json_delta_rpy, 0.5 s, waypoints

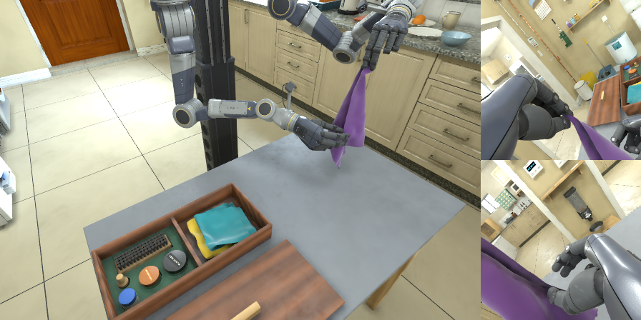R 552 76 189, 47 86 -21, 88 -48 0, 22, tips 15 28 124, 24 65 125, 6 66 125, -10 40 66, -21 39 59. L 549 121 387, 22 -49 -85, -35 77 -53, 0, tips 15 -44 125, 24 -52 126, 6 -48 126, -10 -43 56, -22 -42 51. Base. Camera 954 -519 654, -65 39 -65, 53 85 -3

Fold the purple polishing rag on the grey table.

{"right": {"position": {"x": 11.2, "y": -2.4, "z": -2.1}, "thumb": {"thumb_x": 0.0, "thumb_y": -0.3, "thumb_z": 0.5}, "index": {"index_x": 0.2, "index_y": -0.2, "index_z": 0.2}, "middle": {"middle_x": 0.0, "middle_y": 0.2, "middle_z": 0.1}, "ring": {"ring_x": 0.0, "ring_y": 0.0, "ring_z": 0.1}, "little": {"little_x": 0.6, "little_y": 0.0, "little_z": -0.8}}, "left": {"position": {"x": -0.2, "y": 0.0, "z": 0.1}, "thumb": {"thumb_x": 1.6, "thumb_y": -15.0, "thumb_z": -5.7}, "index": {"index_x": -2.4, "index_y": 8.0, "index_z": -3.0}, "middle": {"middle_x": -0.3, "middle_y": 6.8, "middle_z": -3.7}, "ring": {"ring_x": -0.1, "ring_y": -0.3, "ring_z": -0.2}, "little": {"little_x": 0.4, "little_y": 0.2, "little_z": 0.4}}, "base": {"forward": 0.1, "left": 0.2, "turn_left": 0.0}}
